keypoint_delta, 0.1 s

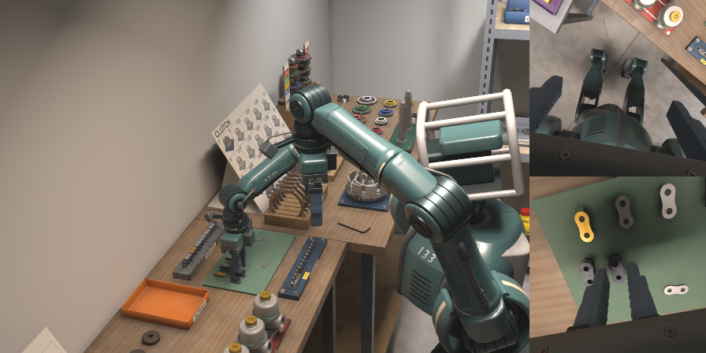R -134 1102 1518, 0 100 0, 35 0 94, 20. L 52 699 1156, 0 100 0, -4 0 100, 110. Base. Camera 1140, -3 48 88, 100 6 0

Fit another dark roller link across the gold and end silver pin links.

R500510500500500500500500500 B500500500
